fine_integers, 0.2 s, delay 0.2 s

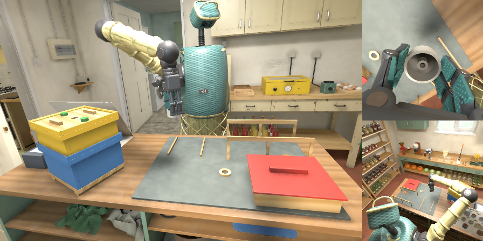R 707 -139 257, 0 1 -100, -90 -44 0, 56. Base. Camera 1518 -20 497, -94 -10 -34, -8 99 -7
70722,-13889,25655,-26655,16541,88,5596,0,0,0

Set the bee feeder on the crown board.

72984,-23479,29005,-26879,16366,-13,4611,2,8,1
